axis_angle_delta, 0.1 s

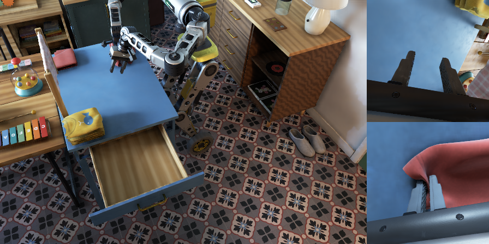R 381 -118 799, 0 -4 -100, -4 -100 4, 8. L 470 149 961, 42 -2 -91, 91 -3 42, 42. Base. Camera 680 1362 1949, -28 -59 -76, -90 43 0

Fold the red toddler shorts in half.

right position: -0.1 -0.9 0.8; rotation: 0.97 0.24 -0.01 1.6
left position: 0.0 0.0 0.0; rotation: -0.10 0.99 -0.10 0.1
base: 0.0 0.0 0.0
